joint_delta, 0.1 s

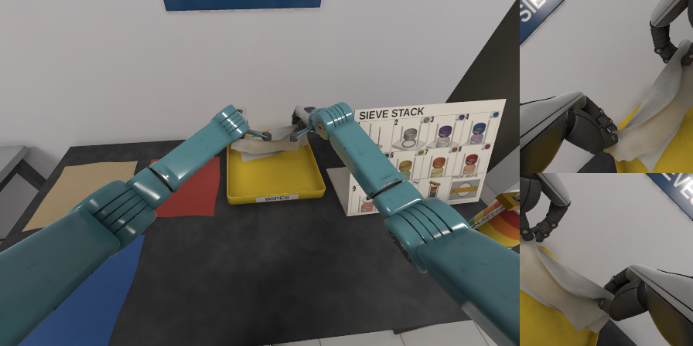R joints 58 8 -32 60 14 -47 19, 733 -124 908, 33 6 -94, 93 16 33, 0, tips 18 50 120, 22 63 125, 5 63 124. L joints 65 2 -52 56 0 -56 53, 724 58 908, 34 1 -94, -94 -4 -34, 0, tips 15 -35 124, 22 -49 125, 5 -50 124. Torso joints 298. Base. Head 0 48. Camera 151 0 1352, 67 0 -74, 0 -100 0

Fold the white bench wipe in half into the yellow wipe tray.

R497500500502497504501500t501519490i498482493m500492497 L500500500499499503501500t501492498i498509496m500500500 B500500500
